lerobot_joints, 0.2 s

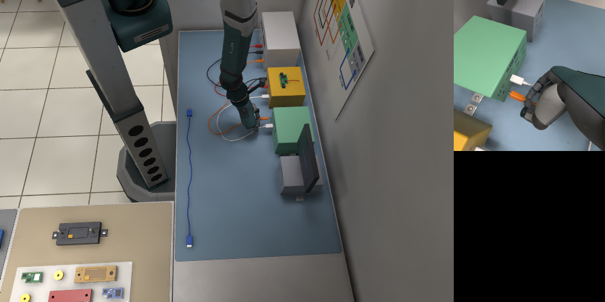R joints 61 68 117 -30 76, 305 -365 35, 61 11 -79, -47 -75 -47, 0, tips 17 37 106, 19 52 109, 7 46 62. Torso joints 847. Base. Camera -171 -873 1076, 26 39 -88, 85 -53 1
{"j1.pos": 60.9, "j2.pos": 68.1, "j3.pos": 116.9, "j4.pos": -29.6, "j5.pos": 75.8, "grip.pos": 0, "thumb_x.pos": 17.3, "thumb_y.pos": 37.5, "thumb_z.pos": 106.4, "index_x.pos": 18.8, "index_y.pos": 52.5, "index_z.pos": 109.1, "middle_x.pos": 6.7, "middle_y.pos": 45.8, "middle_z.pos": 61.9, "t1.pos": 847.4, "forward.pos": 0.0, "left.pos": 0.0, "turn_left.pos": 0.0}

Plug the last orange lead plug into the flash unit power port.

{"j1.pos": 60.4, "j2.pos": 67.6, "j3.pos": 115.4, "j4.pos": -25.6, "j5.pos": 74.1, "grip.pos": 1, "thumb_x.pos": 18.7, "thumb_y.pos": 45.9, "thumb_z.pos": 102.1, "index_x.pos": 21.0, "index_y.pos": 43.5, "index_z.pos": 103.1, "middle_x.pos": 6.8, "middle_y.pos": 45.8, "middle_z.pos": 61.8, "t1.pos": 847.5, "forward.pos": 0.1, "left.pos": 0.0, "turn_left.pos": 0.0}
